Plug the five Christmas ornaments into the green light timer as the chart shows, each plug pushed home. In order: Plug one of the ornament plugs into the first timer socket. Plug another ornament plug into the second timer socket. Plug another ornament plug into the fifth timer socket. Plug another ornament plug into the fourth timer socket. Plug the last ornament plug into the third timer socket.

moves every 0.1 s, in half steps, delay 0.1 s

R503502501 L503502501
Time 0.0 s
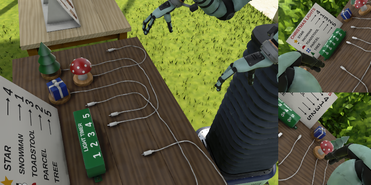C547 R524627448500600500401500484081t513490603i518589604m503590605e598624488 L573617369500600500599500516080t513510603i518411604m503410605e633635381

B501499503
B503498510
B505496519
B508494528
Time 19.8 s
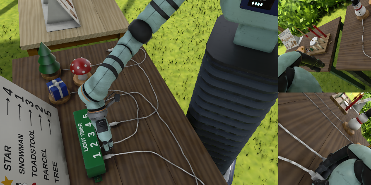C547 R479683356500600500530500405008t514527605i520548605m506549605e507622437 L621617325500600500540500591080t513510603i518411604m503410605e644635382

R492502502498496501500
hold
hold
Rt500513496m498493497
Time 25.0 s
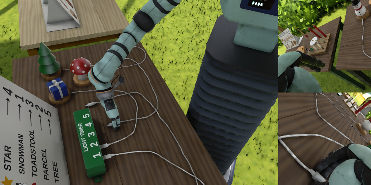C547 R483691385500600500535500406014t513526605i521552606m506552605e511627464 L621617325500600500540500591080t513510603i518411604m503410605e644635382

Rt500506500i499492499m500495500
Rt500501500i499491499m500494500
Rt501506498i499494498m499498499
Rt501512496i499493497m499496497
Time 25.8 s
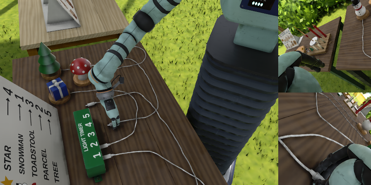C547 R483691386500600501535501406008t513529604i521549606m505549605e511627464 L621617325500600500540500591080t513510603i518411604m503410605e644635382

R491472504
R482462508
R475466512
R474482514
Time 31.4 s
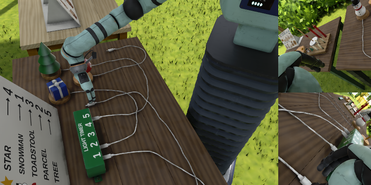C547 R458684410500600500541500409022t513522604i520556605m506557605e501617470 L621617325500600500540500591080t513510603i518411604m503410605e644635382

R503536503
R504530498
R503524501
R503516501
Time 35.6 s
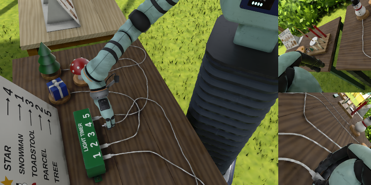C547 R478683378500600500535500406008t513528604i520548606m505548605e506623458 L621617325500600500540500591080t513510603i518411604m503410605e644635382

R480500494
R482500495
R485500496
R489500496
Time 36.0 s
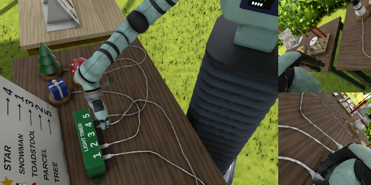C547 R474683377500600500536500407008t513528604i520548606m505548605e504622454 L621617325500600500540500591080t513510603i518411604m503410605e644635382

R490500498
R493500499500502500500
R494500501
hold
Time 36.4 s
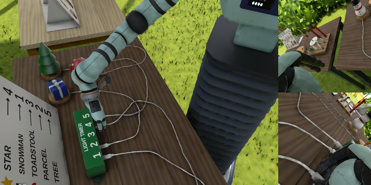C547 R472683376500600500535500406008t513528604i521548606m505549605e504621452 L621617325500600500540500591080t513510603i518411604m503410605e644635382

hold
hold
R494502501t502520492i497490496m500490495
R489504501t502523490i497488495m499488494
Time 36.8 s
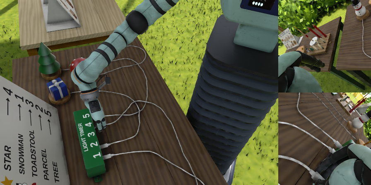C547 R471683376500600500535500406008t513528604i520549606m506549606e504621452 L621617325500600500540500591080t513510603i518411604m503410605e644635382

R487502500t502523490
R484500499
R482502499i497487495
R481502498
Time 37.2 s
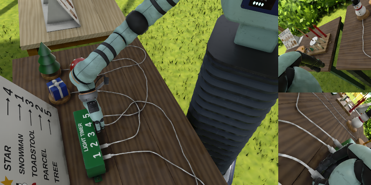C547 R470683376500600500536500407007t515530604i520549606m504549606e503621450 L622617325500600500540500591080t513510603i518411604m503410605e644635382

R487502500501502502500t499521490m500486493
hold
hold
R499500503t498511497i499493498m499493497
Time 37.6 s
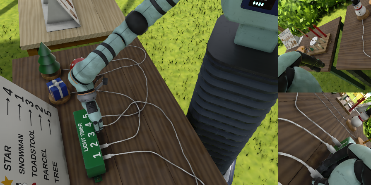C547 R469683376500600500535501406007t516530604i519550606m506549606e503620450 L622617325500600500540500591080t513510603i518411604m503410605e644635382

R506500504t500500501i500499500m499500500
Rt500499500i500501500m499501500
R503498503t501499500i500502500m499502500
R506486504t500499499i500502499m500502499
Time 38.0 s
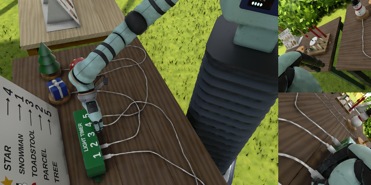C547 R470683376499600500535501406011t516528604i519552606m505552606e503621451 L621617325500600500540500591080t513510603i518411604m503410605e644635382

R510472507t500498499i500502499m500502499
R514462520t499495500i500505500m500505500
R518462538t498496501i500504500m500504500
R519474564t498497501
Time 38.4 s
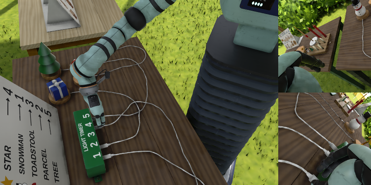C547 R472675380499600501535501406019t515524604i519556606m505556606e502620460 L621617325500600500540500591080t513510603i518411604m503410605e644635382

R521488583
R521496594t499499500e521494587
R522500600i501500500e525492588
R522500600501498497500e527486587
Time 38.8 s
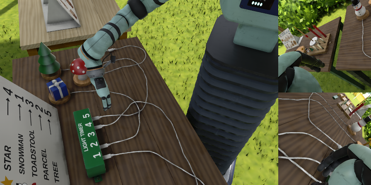C547 R476673400499600500535501406021t514523605i520556606m505557606e506618480 L621617325500600500540500591080t513510603i518411604m503410605e644635382

R521500598
R519502599500496500500t499500500
R518502600
R514502602
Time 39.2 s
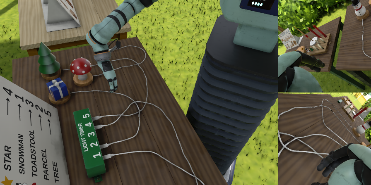C547 R480672422499600500536501407021t513523604i520556606m505557606e513614498 L621617325500600500540500591080t513510603i518411604m503410605e644635382

R510504601501498497500
R507506600
R502506600500498500500
R498506600500496500500e536482539
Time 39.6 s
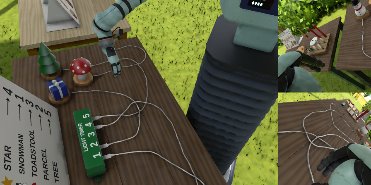C547 R481673445499600500538500407021t513523604i520556606m505557606e522608511 L621617325500600500540500591080t513510603i518411604m503410605e644635382

R495508599
R491510599502498499500
R488510598
R485510595503498501500
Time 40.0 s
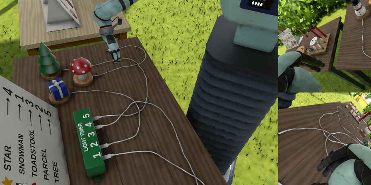C547 R479675468500600499539499408021t513523604i520556606m505557606e527605516 L621617325500600500540500591080t513510603i518411604m503410605e644635382

R482510594
R480510595500498500500
R481512593500496500500
R485510582
